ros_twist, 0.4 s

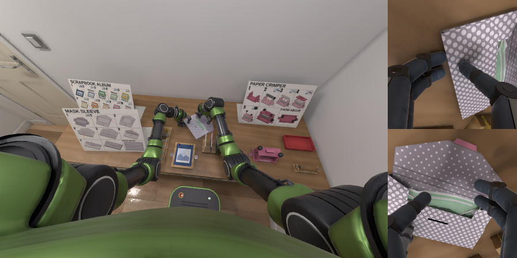R 632 -12 49, 6 -6 -100, -47 -88 2, 56, tips 0 -37 145, 12 36 147, -12 37 147. L 601 118 22, 11 -30 -95, 33 -89 32, 16, tips 0 17 146, 12 -16 146, -12 -16 147. Base. Head 6 60. Camera 100 8 826, 49 5 -87, 10 -99 0

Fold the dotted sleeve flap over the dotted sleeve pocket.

right_twist: {linear: {x: 0.000, y: 0.000, z: 0.000}, angular: {x: 0.00, y: 0.00, z: 0.00}}
right_gripper: {position: 0.115}
right_thumb: {thumb_x: 0.000, thumb_y: -0.087, thumb_z: 0.003}
right_index: {index_x: 0.000, index_y: 0.085, index_z: 0.002}
right_middle: {middle_x: 0.000, middle_y: 0.084, middle_z: 0.003}
left_twist: {linear: {x: 0.000, y: 0.000, z: 0.000}, angular: {x: 0.00, y: 0.00, z: 0.00}}
left_gripper: {position: 0.017}
left_thumb: {thumb_x: 0.000, thumb_y: 0.000, thumb_z: 0.000}
left_index: {index_x: 0.000, index_y: 0.000, index_z: 0.000}
left_middle: {middle_x: 0.000, middle_y: 0.000, middle_z: 0.000}
cmd_vel: {linear: {x: 0.000, y: 0.000}, angular: {z: 0.000}}
head: {pan: 0.00, tilt: 0.00}
